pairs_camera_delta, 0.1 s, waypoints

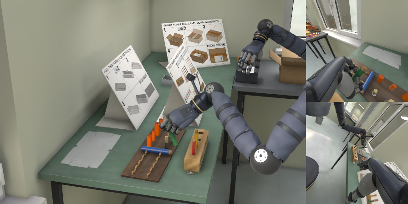R 442 -140 1891, -13 97 22, -58 11 -81, 96, tips 15 -12 123, 21 106 124, 4 106 125, -13 107 122, -28 104 102. L 55 99 1560, -35 61 71, 77 -24 59, 5, tips 18 -32 106, 18 -60 108, 7 -45 64, -10 -42 57, -22 -41 52. Base. Camera 1618, 0 -92 -38

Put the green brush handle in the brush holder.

R: position x=+0 y=+0 z=+0 rotation rx=-0.1 ry=+0.4 rz=+0.2 | L: position x=+28 y=-29 z=+6 rotation rx=+12.0 ry=-22.3 rz=+5.7 grip=-5 thumb thumb_x=+1 thumb_y=-2 thumb_z=-2 index index_x=+1 index_y=+5 index_z=-2 middle middle_x=+0 middle_y=+0 middle_z=+0 ring ring_x=+0 ring_y=+0 ring_z=+0 little little_x=+1 little_y=+1 little_z=+1 | base forward=+0 left=+0 turn_left=+0.0
